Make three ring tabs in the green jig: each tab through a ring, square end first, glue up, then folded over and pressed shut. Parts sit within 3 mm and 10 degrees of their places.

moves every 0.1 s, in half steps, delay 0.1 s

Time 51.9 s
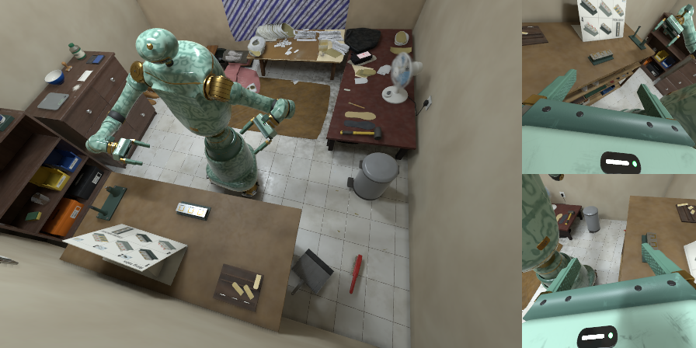C561 R320721408589546494502482402110e256721478 L452706402420544460450487586110e485731475

hold
B501501501
B503504504
B505508508
B507511512
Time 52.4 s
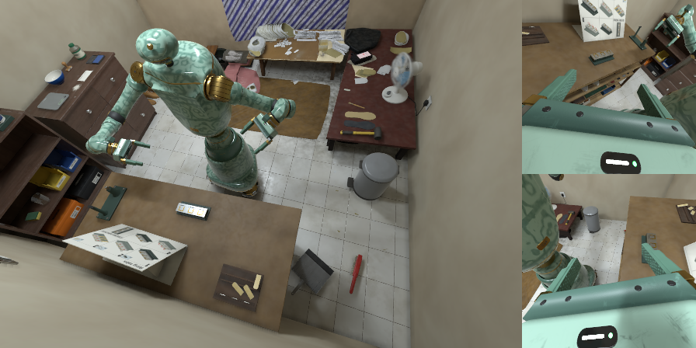C561 R321721407589546494503482402110e256721476 L453705402420544459449487585110e485731475

B510515516
B513519520
R501500499 L501500499 B515523524
B517527527
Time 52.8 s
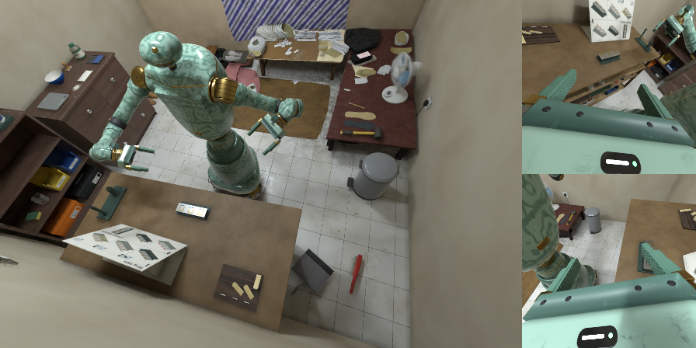C561 R331721397589546499508482402110e262721464 L463705399422544455445487582110e491731473

B520530531
B522533534
B523536537
B525539540
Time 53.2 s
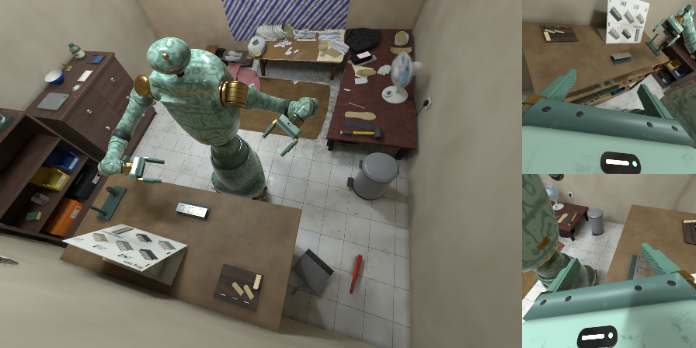C561 R354721378588546509519482403110e279721435 L485705394428545447436487576110e505731471

B526542543
B528544545
B529546547
B530548549
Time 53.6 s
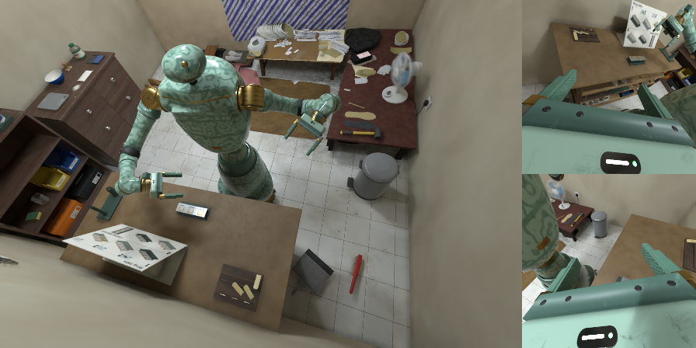C561 R384721358586546521532482407110e303721405 L512705392436545438426487567110e522731471

B531550551
B532551552
B532551552
B532552553
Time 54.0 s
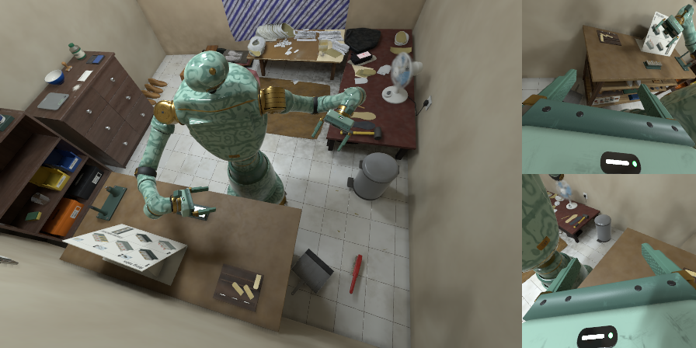C561 R422721340582546534546482413110e334721374 L544706394446544429417487554110e541731473

B533553554
B533552553
B532552553
B531551552
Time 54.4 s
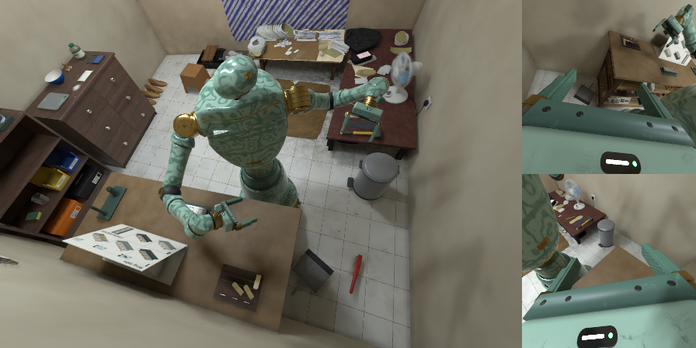C561 R464721328576546547559482421110e372721348 L575706400458545421409487540110e560731479

B531550551
B531549550
B530548549
B529546547
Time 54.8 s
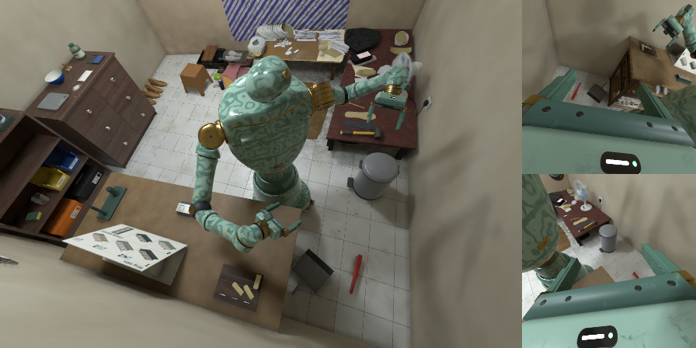C561 R505721324568546558570482431110e411721329 L604706412471545415404487526110e576731487

B527543544
B526541541
B524538539
B523535537
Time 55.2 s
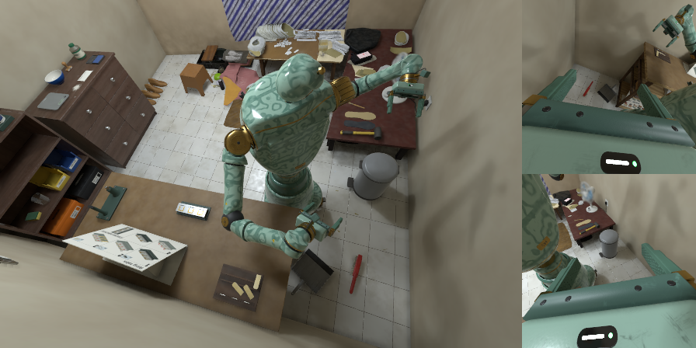C561 R535721324561546565578482440110e437721320 L624705423480544413402487515110e587731493

B521532533
B519529529
B516525526
B514522523
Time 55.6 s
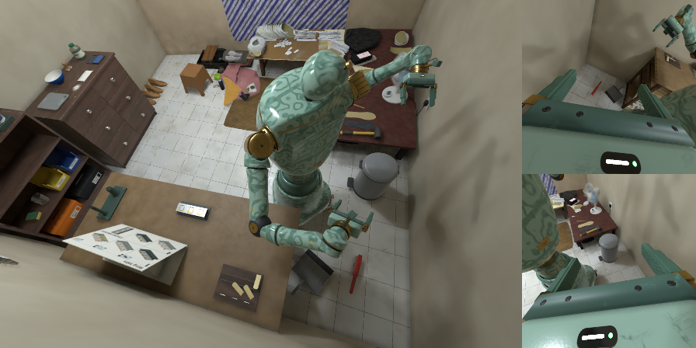C561 R564721328554546571584482448110e470721312 L641706435490544411401487505110e598731502

B512518519
B510514515
B507510510
B504507506
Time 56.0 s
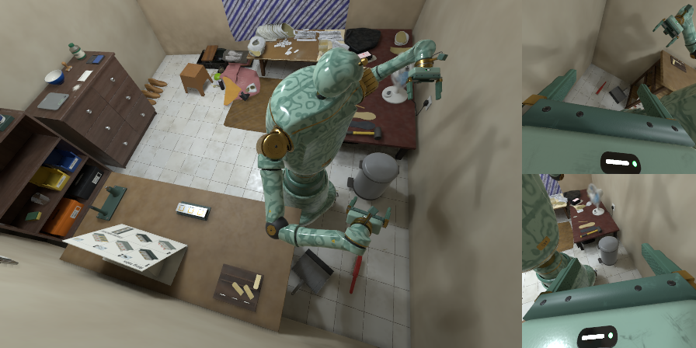C561 R576721330550546573586482452110e484721310 L649706441494544411401487500110e602731506

hold
hold
hold
hold
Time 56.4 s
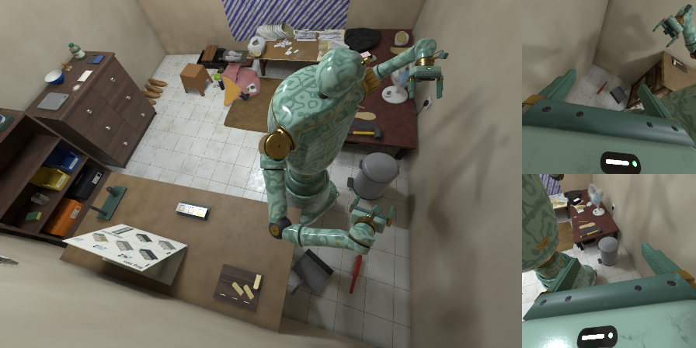C561 R577721331550546573586482452110e485721310 L649705442494544411401487500110e603731507

hold
hold
hold
hold
R500510500e496500493 L500510500e492496511
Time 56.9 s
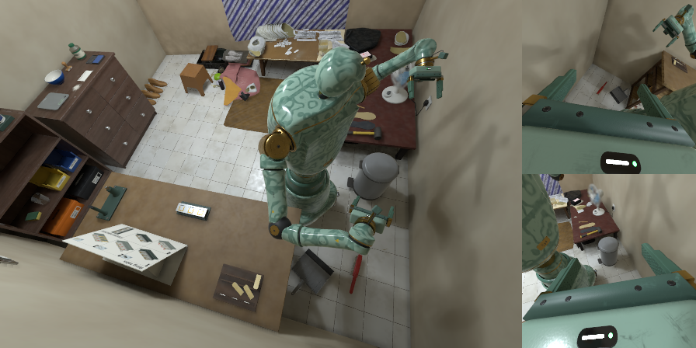C561 R577721331550546573586482452110e485721310 L649706442494544411401487500110e603731507

R500526500e490508485 L501524499e485500521
R500542497e488522480 L501538499e483510520
R500552497501500501500e490532482 L501550499e482518516
R500554500e491536486 L500554500501500501500e479524510
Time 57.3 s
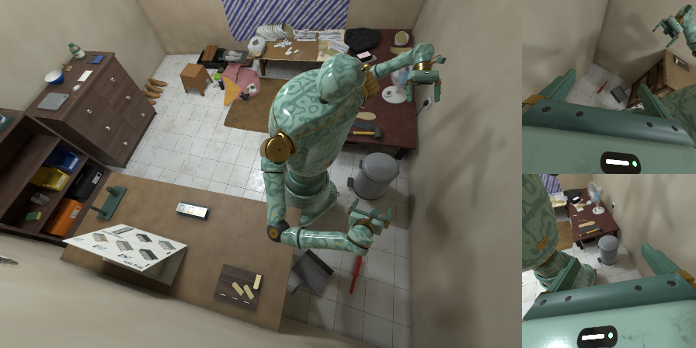C561 R577730330550546574586483452110e483725307 L649714441494545411401487500110e599733511

R500544500e493536487 L499546501e486524506
R500538500e494536486 L499540501e487524504
R500540500e494538486 L500540500e489526503
R499538501e494538486 L500538500499500499500e489526503
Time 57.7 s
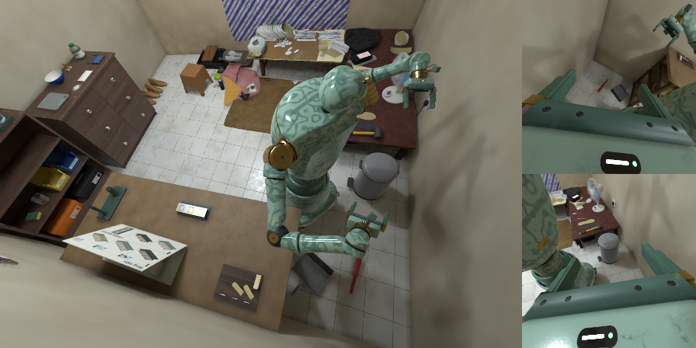C561 R577740330550546574586483452110e482733304 L649724442494545411401486500110e596738512

R499530501e496534485 L499530501e490522502
R497516503499500499500e496524485 L497518503e494516503
Re497508492 L497506503e494504503
Le499498501
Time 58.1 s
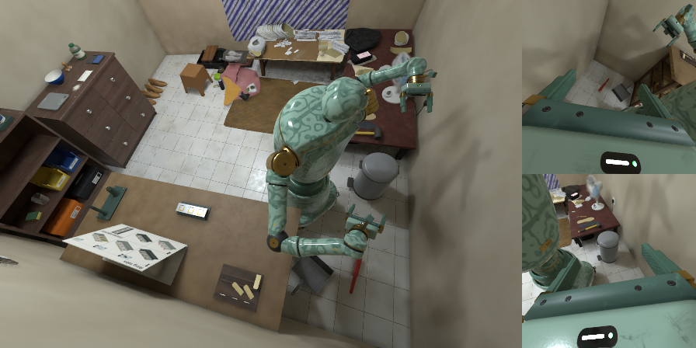C561 R577744331550546573586482452110e481738301 L649728442494545411401487500110e595741512

hold
hold
hold
R481500490503512503460
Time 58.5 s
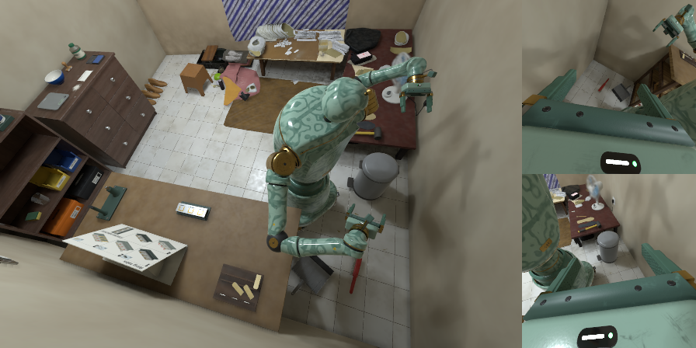C561 R577744331550546573586482452110e481738301 L649728442494545411401487500110e595741512

R461500479504524504460
R447502471506530506460
R446504467507534507468
R444504465507536507500
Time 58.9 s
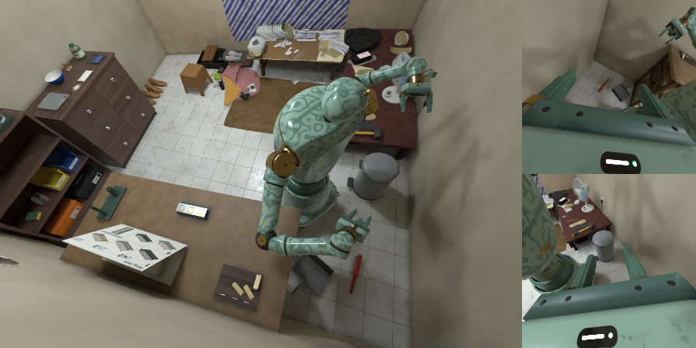C561 R569744326561546565577487437038e470737303 L649728442494545411401487500110e595741512

R441504466507536507500
R440504467507536507500
R441504466507536507500
R440504464507536507500
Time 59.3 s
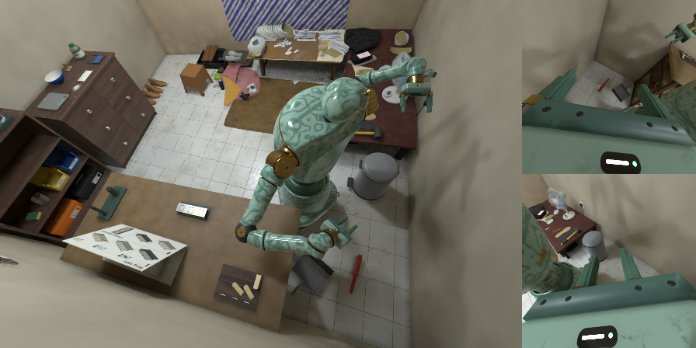C561 R555745317575547546554495416038e444729312 L649728442494545411401487500110e595741512

R439504463509538508500
R439504466509536508500
R440504467507534507500
R440504464506536508500e472348537
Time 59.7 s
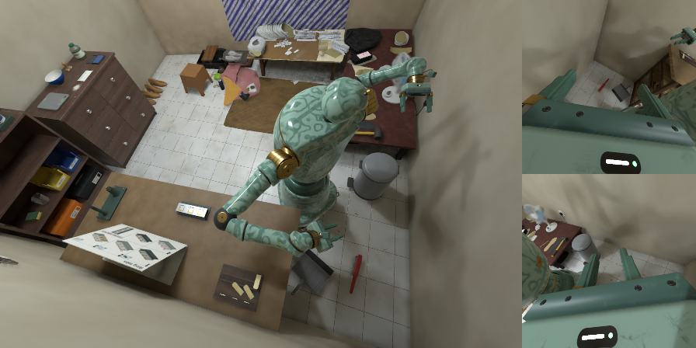C561 R541746310583549528530503405038e430703320 L649728442494545411401487500110e595741512

R439504460506538508500e484386543
R437502459507538507500
R436504463507538507500
R436504463507538507500
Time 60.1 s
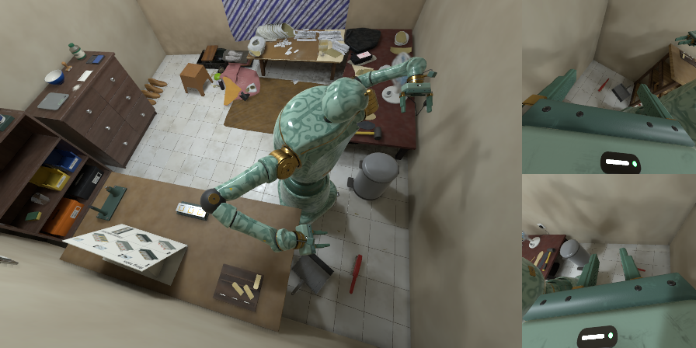C561 R528747301584554506502509400038e426683330 L649728442494545411401487500110e595741512

R434506464507536507500
R436506466506536508500
R434506464506538508500
R434504464506536508500
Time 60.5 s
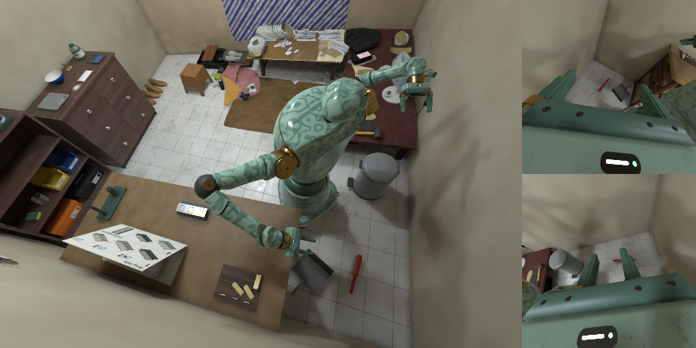C561 R516748294581558488477512403038e424678338 L649728442494545411401487500110e595741512

R434504464509536508500
R434506464509538508500
R434506464506538508500
R433504466506536508500
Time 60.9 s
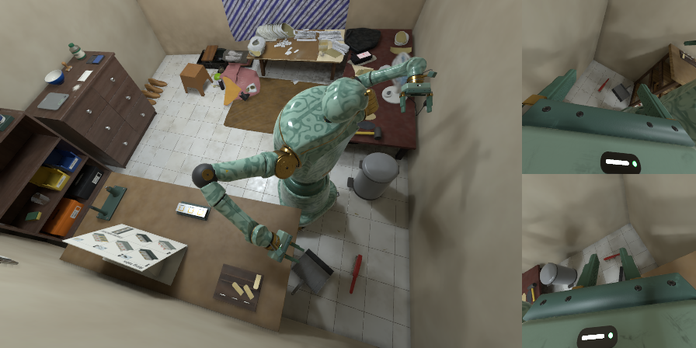C561 R500749286570564468448515416038e423670347 L649728442494545411401487500110e595741512

R432504467507536507500
R433504466507536507500
R432506464506536508500
R430506466507538510500
